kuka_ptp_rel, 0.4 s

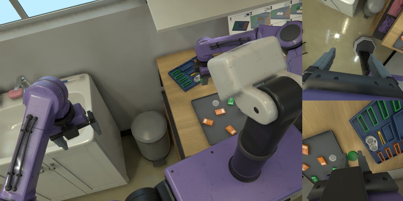R joints 108 30 46 82 -46 -72 -16, 570 -211 882, -1 0 -100, 96 -28 -1, 30. L joints 158 80 60 120 9 -158 -67, 339 341 1205, 0 0 -100, 0 -100 0, 94. Torso joints 768. Base. Camera -72 197 1827, 56 -12 -82, -39 -91 -14

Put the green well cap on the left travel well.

R: PTP_REL {A1 -10.39, A2 -6.30, A3 6.52, A4 -19.12, A5 1.11, A6 -4.42, A7 -23.96}
R: GRIP(28.3)
L: PTP_REL {A1 0.39, A2 0.19, A3 -0.18, A4 0.10, A5 0.49, A6 -0.48, A7 0.44}
